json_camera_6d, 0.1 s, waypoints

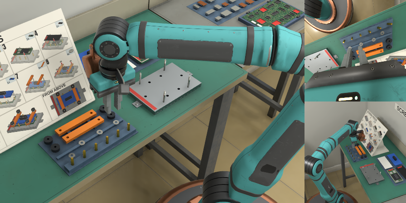R -108 14 1230, -6 73 68, -81 36 -46, 20. Camera 984, 6 -73 -68
{"arm": {"position": [-0.108, 0.014, 1.230], "rotation": [0.578, 0.583, -0.571, -0.814, 0.357, -0.459], "gripper": 0.020}}

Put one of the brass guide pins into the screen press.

{"arm": {"position": [-0.067, 0.049, 1.295], "rotation": [0.578, 0.584, -0.571, -0.814, 0.358, -0.458], "gripper": 0.020}}
